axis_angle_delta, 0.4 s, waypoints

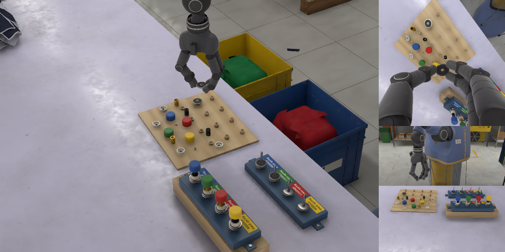R 467 -740 1091, 0 1 -100, -5 100 1, 19, tips 0 -23 176, 15 19 178, -15 20 177. Base. Camera 1848 -162 2124, -71 -32 -62, -38 92 -4

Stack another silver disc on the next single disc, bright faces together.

position: 11.9 7.2 0.0; rotation: 0.00 -0.03 1.00 13.7; gripper: 0.6; thumb: 0.0 0.7 -0.2; index: 0.0 -0.7 -0.2; middle: 0.0 -0.6 -0.2
base: 0.0 0.0 0.0
